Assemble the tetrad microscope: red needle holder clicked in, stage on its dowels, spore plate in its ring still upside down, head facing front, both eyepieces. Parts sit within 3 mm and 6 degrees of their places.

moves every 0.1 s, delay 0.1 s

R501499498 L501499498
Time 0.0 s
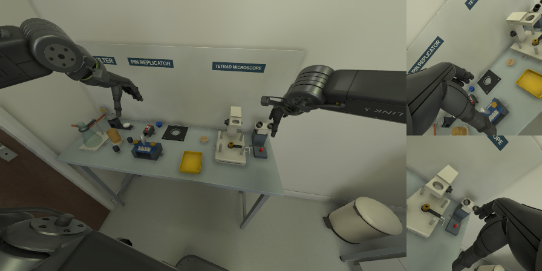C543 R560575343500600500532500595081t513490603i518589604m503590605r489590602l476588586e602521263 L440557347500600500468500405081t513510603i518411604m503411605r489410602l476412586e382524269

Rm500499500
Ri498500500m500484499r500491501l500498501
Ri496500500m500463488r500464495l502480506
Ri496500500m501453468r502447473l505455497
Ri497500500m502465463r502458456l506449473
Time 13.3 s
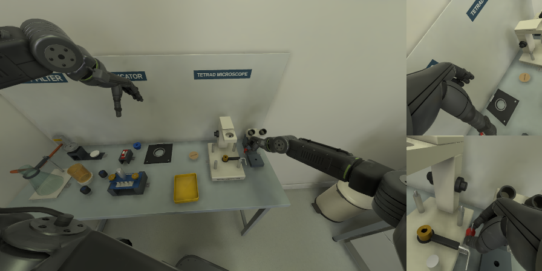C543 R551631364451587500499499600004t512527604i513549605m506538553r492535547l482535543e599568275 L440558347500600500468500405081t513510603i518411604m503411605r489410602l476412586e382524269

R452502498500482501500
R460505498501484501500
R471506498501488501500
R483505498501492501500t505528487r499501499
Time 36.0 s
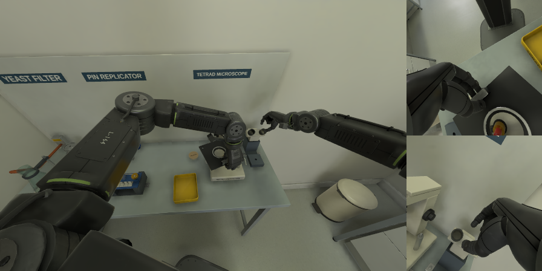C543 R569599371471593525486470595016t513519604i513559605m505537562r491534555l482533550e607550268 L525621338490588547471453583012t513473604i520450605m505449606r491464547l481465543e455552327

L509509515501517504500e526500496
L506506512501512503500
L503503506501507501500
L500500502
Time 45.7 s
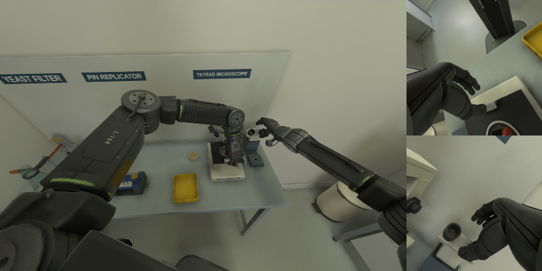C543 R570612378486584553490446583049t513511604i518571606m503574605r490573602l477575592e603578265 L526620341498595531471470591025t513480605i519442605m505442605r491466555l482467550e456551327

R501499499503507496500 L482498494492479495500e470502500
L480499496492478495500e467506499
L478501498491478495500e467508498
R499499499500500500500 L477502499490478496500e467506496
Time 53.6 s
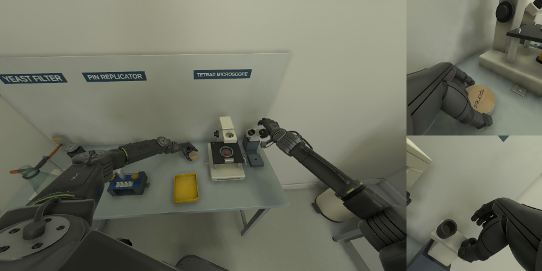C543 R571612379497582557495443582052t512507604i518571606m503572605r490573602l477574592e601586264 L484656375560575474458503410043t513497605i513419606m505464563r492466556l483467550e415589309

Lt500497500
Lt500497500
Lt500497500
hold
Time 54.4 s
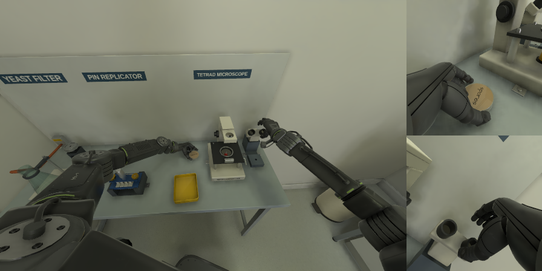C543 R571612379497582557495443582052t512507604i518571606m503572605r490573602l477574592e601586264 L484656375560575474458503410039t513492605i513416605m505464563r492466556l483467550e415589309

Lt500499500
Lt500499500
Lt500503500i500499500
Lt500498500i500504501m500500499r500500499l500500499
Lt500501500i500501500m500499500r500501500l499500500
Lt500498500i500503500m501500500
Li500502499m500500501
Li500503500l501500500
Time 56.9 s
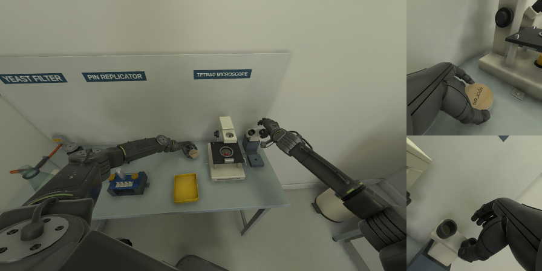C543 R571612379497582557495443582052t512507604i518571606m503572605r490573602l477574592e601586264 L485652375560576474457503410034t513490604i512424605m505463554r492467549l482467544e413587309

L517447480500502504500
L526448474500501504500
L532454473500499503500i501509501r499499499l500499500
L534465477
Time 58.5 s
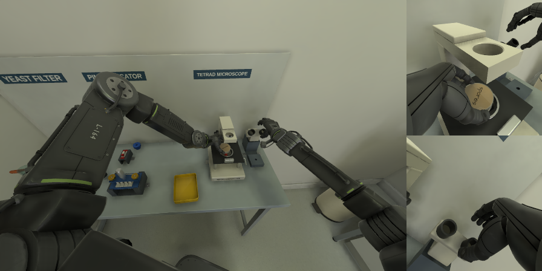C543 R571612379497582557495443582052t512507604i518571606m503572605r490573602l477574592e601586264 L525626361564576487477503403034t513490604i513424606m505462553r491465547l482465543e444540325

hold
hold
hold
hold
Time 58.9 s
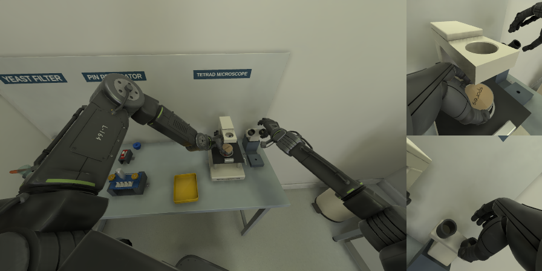C543 R571612379497582557495443582052t512507604i518571606m503572605r490573602l477574592e601586264 L528627362566574489481503402034t513490604i513424606m505462553r491465547l482465543e446541326

hold
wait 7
L499500499500502500500
L499500499500505500500
L500500499501510501500
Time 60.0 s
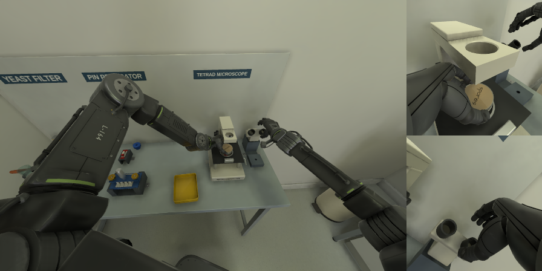C543 R571612379497582557495443582052t512507604i518571606m503572605r490573602l477574592e601586264 L527627362566574489480503402034t513490604i513424606m505462553r491465547l482465543e445542326

L500500500501513502500
L500500500501513502500
L499500500501510502500
L499500499
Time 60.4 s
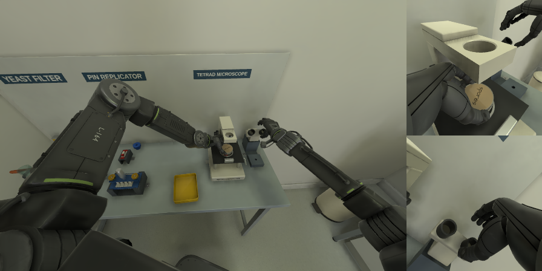C543 R571612379497582557495443582052t512507604i518571606m503572605r490573602l477574592e601586264 L528627361563576481467503406034t513490604i513424606m505462553r491465547l482465543e442545326

hold
L500499498500501500500
hold
hold
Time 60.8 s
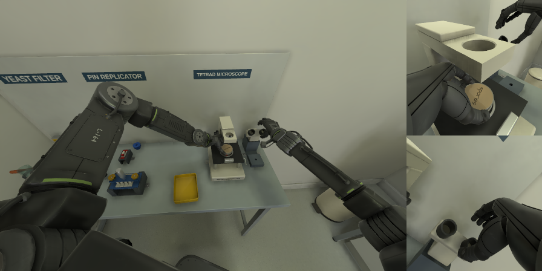C543 R571612379497582557495443582052t512507604i518571606m503572605r490573602l477574592e601586264 L527627361561576478463504407034t513490604i513424606m505462553r491465547l482465543e440546326

L500502499
L500504500500500499500
L500506500t502491499i500509500r500499499
L500506500
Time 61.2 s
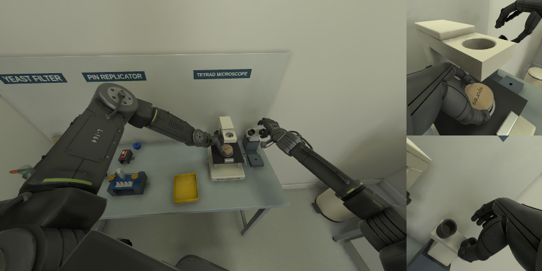C543 R571612379497582557495443582052t512507604i518571606m503572605r490573602l477574592e601586264 L527628361561576478462503407034t513490604i513424606m505462553r491465547l482465543e440547326

L500506499
L500504499
L500502499t499491499
hold
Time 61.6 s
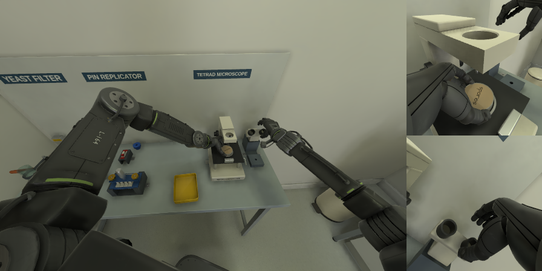C543 R571612379497582557495443582052t512507604i518571606m503572605r490573602l477574592e601586264 L528630362561576478462504407034t514490604i513424606m505462553r491464547l482465543e440550326

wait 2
Lt500495500i500504500
Lt501500500i500500501
Lt500501500i500499500
Lt500502500i500499500
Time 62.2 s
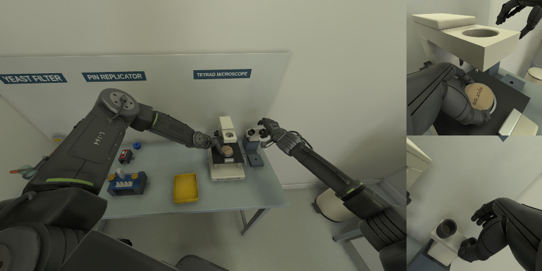C543 R571612379497582557495443582052t512507604i518571606m503572605r490573602l477574592e601586264 L528631362561576478462504407035t514491604i513423606m505462553r491464547l482465543e440551326

Lt500502500i500498500
Lt500503500i500497500
Lt499509500i500496500m500501504r500501503l500501502
Li500498500m500500505l501502503
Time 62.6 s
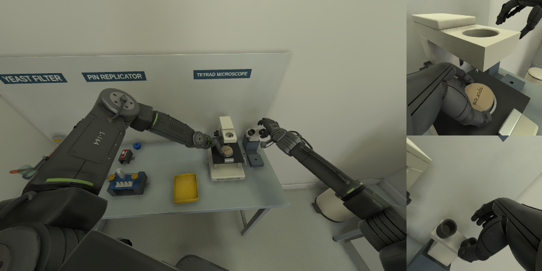C543 R571612379497582557495443582052t512507604i518571606m503572605r490573602l477574592e601586264 L528631362561576478462504407040t514494604i512420606m505462553r491464547l482465543e440551326

Li500501500m500500505r500501506l501502504
Lm500500505r500501504l500501503
Lm500501504r500500503
Lm500501503r500500502l500500501
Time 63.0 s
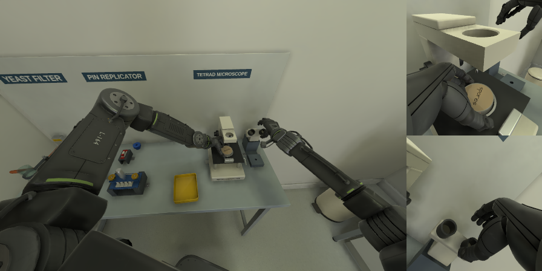C543 R571612379497582557495443582052t512507604i518571606m503572605r490573602l477574592e601586264 L528631362561576478462504407047t513501604i512420606m505463560r491466553l482467547e440551326

Lm500500502l501500501
Ll501500501
Lr500500501l500500501
Ll500500502
R499501500
R499506503 Lr500501501
R498513508500501500500
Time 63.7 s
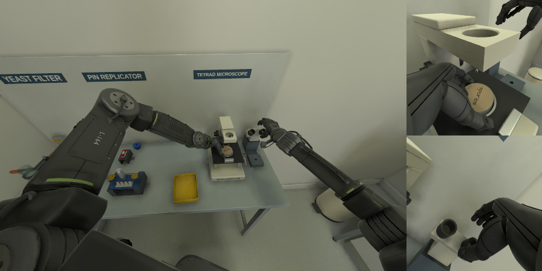C543 R571612379497582557495443582052t512507604i518571606m503572605r490573602l477574592e601586264 L528631362561576478462504407047t513501604i512420606m505463562r491466555l482467550e440551326

R498520513
R498523515
R498522514
R498518512501501500500
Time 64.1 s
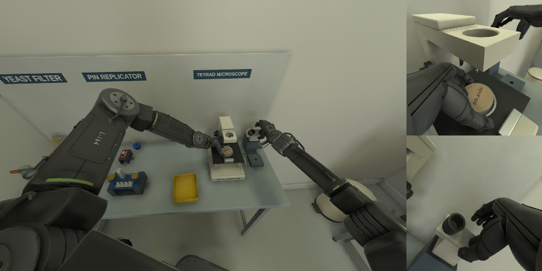C543 R571619384497582557496443582052t512507604i518571606m503572605r490573602l477574592e596588267 L528631362561576478462504407047t513501604i512420606m505463562r492467556l482467550e440550326

R499514509
R499509506 L500499498
hold
R499501500
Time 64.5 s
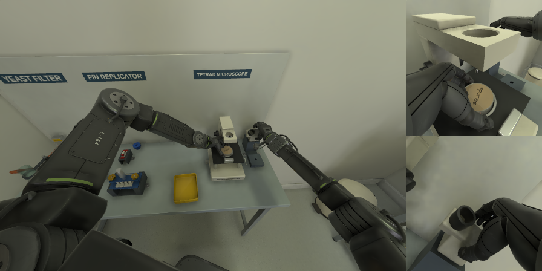C543 R571624387497582558496442582052t512507604i518571606m503572605r490573602l477574592e591591270 L528631362561576478462504407047t513501604i512420606m505463562r492467556l482467550e440550326

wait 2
Rt500503500i500498500m500497500r500497500l500499500
Rt500505500i500496500m500495500r500495500l500496500
Rt500505500i500496500m500495500r500495500
Rt500505500i500496500m500495500r500495500l500497500
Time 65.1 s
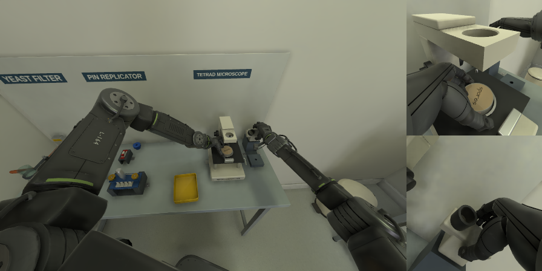C543 R570625387497582558496442582047t513509604i518570606m503569605r490570602l477572592e590591271 L528631362561576478462504407047t513501604i512420606m505463562r492467556l482467550e440550326

Rt500504500i500495500m500495500r500495500l500497500
Rt500504500i500495500m500495500r500495500l500496500
Rt500504500i500494500m500495500r500495500
Rt500499500i500494500m500499500r500495500l500497500
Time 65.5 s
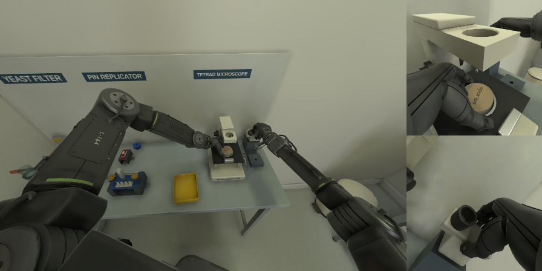C543 R570625387497582558496442582036t513514604i518563606m503563606r490564602l477567592e590591271 L528631362561576478462504407047t513501604i512420606m505463562r492467556l482467550e440550326

Rt500504499i500497499m500499499r499500500l500493500
R500500498t501513498i500494499m500496499r500499500l500493500
Rt502522495i500490497m500494498r500498500
Rt502522494i500488497m500493498r500497499l500499500
Rt502522494i499487497m500492498r500496499
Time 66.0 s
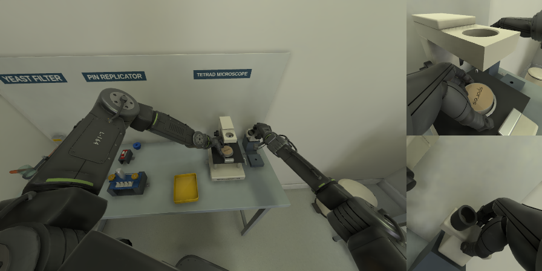C543 R570625387497582558496442582033t513516604i518562605m503563605r490563602l477560592e590591271 L528631362561576478462504407047t513501604i512420606m505463562r492467556l482467550e440550326

hold
hold
R500494498 L496495500
R500487499 L491489501
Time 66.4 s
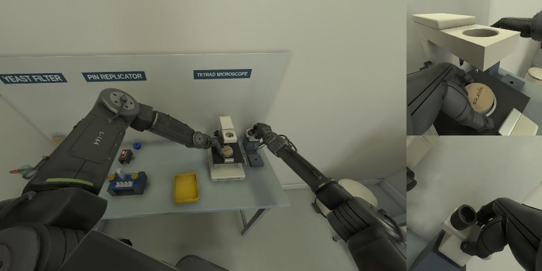C543 R570625387497582558496442582033t513517604i517562605m503562605r489562602l477560592e590591271 L528631362561576478462504407047t513501604i512420606m505463562r492467556l482467550e440550326

R500473499500500500500 L481481503498502501500
R500457498 L471475503496504502500
R499443496 L459476499491508503500
R497436495t499523494l500499500 L451480495488512505500e448516485
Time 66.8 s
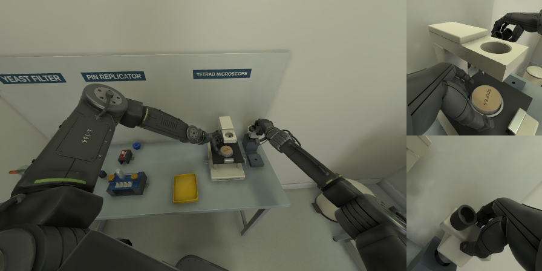C543 R570616387498582557496443582033t514516604i517561605m503561605r489561602l477560592e592587270 L520624363560576474460500408047t513501604i512420606m505463562r492467556l482467550e433547324

R490436490499499498500 L443485492486514507500e446523481
R481440483498497496500 L436488491487514508500
R473445475498497495500e514471499 L434489487488512508500
R467449470498496495500e510475500 L434490483490511507500
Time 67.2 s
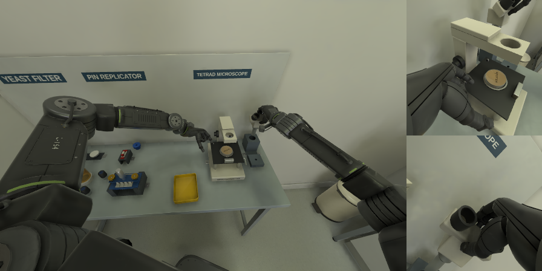C543 R567595384499583556493444583033t513516604i517561605m503561605r489561602l477559592e599576271 L501619360548575454447483417047t513501604i512420606m505463562r492467556l482467550e416551318

R464453467498497495500e507477501 L435490480493509507500
R461456466498497496500e502479504 L435491479495508507500
R460458466499498497500e499480506 L435493478497506507500
R459460466 L435494478499505507500
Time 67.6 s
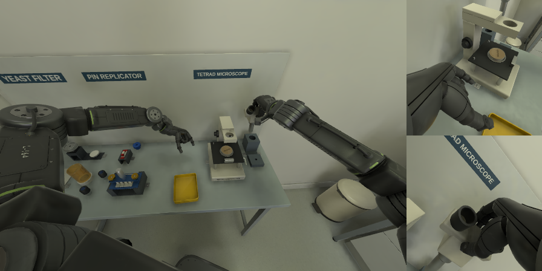C543 R554579373502584554488447584033t513516604i517561605m503561605r489561602l477559592e602568271 L478616354537574444441472424047t513501604i512420606m505463562r492467556l482467550e402551310

R457465466500500500500 L435494477501503506500
R455471467501501502500 L435494477503501506500
R456483471503502505500 L435494476505498506500
R460494477504503507500 L435495476507496507500
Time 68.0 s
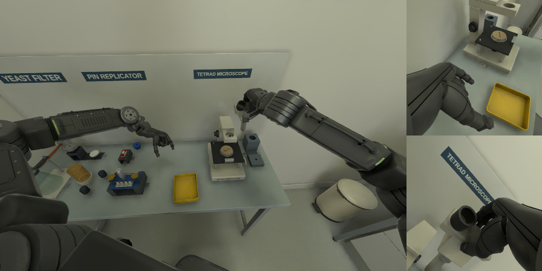C543 R540568363502584554488447584033t513516604i517561605m503561605r489561602l477559592e601563273 L455614346530577445441469425047t513501604i512420606m505463562r492467556l482467550e389552296

R470502484504503507500 L436496477510494507500
R480504489503503506500 L435497477512492507500
R490503493 L435499477514491508500e481524433
L435502477516491509500e487524432
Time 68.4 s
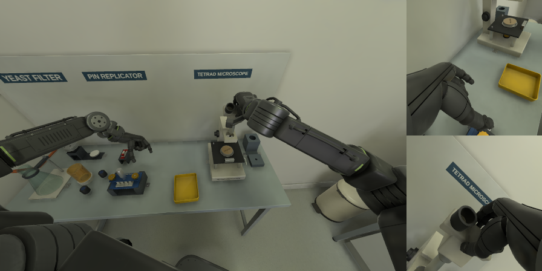C543 R529569358498582557495443582033t513516604i517561605m503561605r489561602l477559592e596567277 L432613340528586457450475417047t513501604i512420606m505463562r492467556l482467550e378558275

L436506478517492510500e494524438
L436510479517492511500e499520441
L437514480516494513500e502515446
L437517480515496514500e505513453
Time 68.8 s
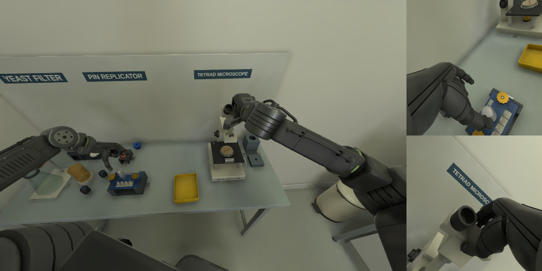C543 R529570358497582557496442582033t513516604i517561605m503561605r489561602l477559592e595568277 L410617334521595478461488409047t513501604i512420606m505463562r492467556l482467550e375567252

L438521480513499513500e506511461
L440524480511500512500e508514467
L442528479509503511500
L444529478507504509500
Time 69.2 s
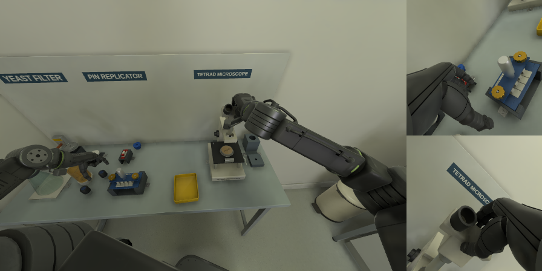C543 R529570358497582557496443582033t513516604i517561605m503561605r489561602l477559592e595568278 L387624328507600494464497407047t513501604i512420606m505463562r492467556l482467550e377571237

L448529479506506506500
Rt499523494i500489498m501494499l500499500 L454527480504506503500
L466520485502505501500
L478514489
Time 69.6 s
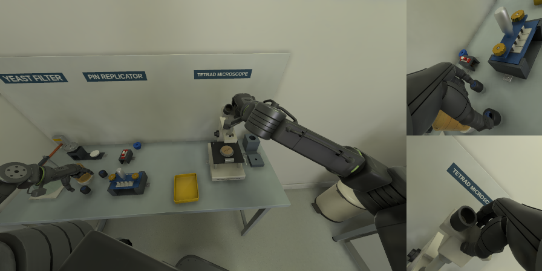C543 R529570358497582557496443582033t512516604i517561605m503561606r489562602l477559592e595568278 L369635321501600500458500409047t513501604i512420606m505463562r492467556l482467550e379576232

R501498498 L489506494500502501500
hold
hold
hold
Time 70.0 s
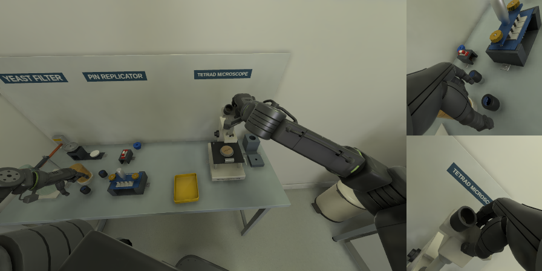C543 R529570358497582557496443582033t512515604i517561606m503561606r489562602l477559592e595568277 L365637320501600500455500410047t513501604i512420606m505463562r492467556l482467550e380578233

hold
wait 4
R501503497500500501500 L501499498
R501509496500500502500e501504498
R501518496e502509496
